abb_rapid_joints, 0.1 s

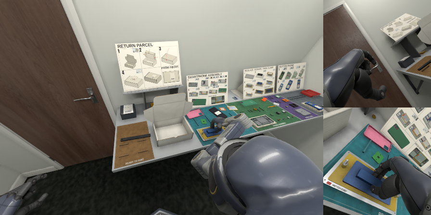R joints 48 34 33 76 15 -86 -62, 342 -621 38, 0 -1 -100, 96 -28 0, 18, tips 15 29 124, 24 62 125, 6 63 125, -10 43 56, -22 42 51. L joints 23 4 32 100 91 -92 -77, 431 279 174, 64 -50 -57, -45 35 -82, 42, tips 15 -8 118, 15 -86 119, 7 -44 74, -10 -40 66, -21 -39 60. Torso joints 644. Base. Head -30 40. Camera 106 -44 663, 66 -38 -65, -50 -87 0
T_ROB_R: MoveAbsJ [48.3,33.5,33.0,75.9,15.1,-86.4,-62.0], vmax, fine, tool0;
T_ROB_R: g_MoveTo 18.5;
T_ROB_R: Set_thumb [14.7,29.1,124.3];
T_ROB_R: Set_index [23.5,62.5,125.5];
T_ROB_R: Set_middle [6.1,62.7,125.3];
T_ROB_R: Set_ring [-10.1,43.1,55.9];
T_ROB_R: Set_little [-21.9,41.9,51.1];
T_ROB_L: MoveAbsJ [22.5,3.8,31.5,99.9,90.5,-91.9,-76.7], vmax, fine, tool0;
T_ROB_L: g_MoveTo 42.2;
T_ROB_L: Set_thumb [15.3,-7.6,117.9];
T_ROB_L: Set_index [14.8,-86.0,118.8];
T_ROB_L: Set_middle [6.6,-43.6,73.9];
T_ROB_L: Set_ring [-10.0,-40.3,66.0];
T_ROB_L: Set_little [-21.4,-38.9,59.7];
Set_torso [644.4];
Set_base [0.0,0.0,0.0];
Set_head [-30.0,40.1];

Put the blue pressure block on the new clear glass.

T_ROB_R: MoveAbsJ [48.3,33.4,33.0,76.1,15.2,-86.5,-62.0], vmax, fine, tool0;
T_ROB_R: g_MoveTo 3.3;
T_ROB_R: Set_thumb [18.1,52.2,116.3];
T_ROB_R: Set_index [21.7,50.2,121.4];
T_ROB_R: Set_middle [5.6,51.9,120.5];
T_ROB_R: Set_ring [-10.2,43.3,55.7];
T_ROB_R: Set_little [-21.5,41.9,51.1];
T_ROB_L: g_MoveTo 42.3;
T_ROB_L: Set_thumb [15.2,-7.6,117.9];
T_ROB_L: Set_index [14.8,-86.2,118.8];
T_ROB_L: Set_middle [6.6,-43.2,73.5];
T_ROB_L: Set_ring [-10.0,-40.4,66.0];
T_ROB_L: Set_little [-21.2,-39.4,59.3];
Set_head [-29.9,40.1];
